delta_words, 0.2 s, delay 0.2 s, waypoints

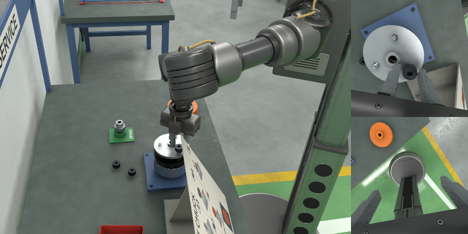R 235 547 1347, 0 100 0, 29 0 96, 110. L 38 815 916, 0 100 0, 88 0 -47, 33. Base. Camera 957, 2 61 79, 100 -3 0

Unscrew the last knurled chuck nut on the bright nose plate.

R right 0 L up 1 cw 29 close 16
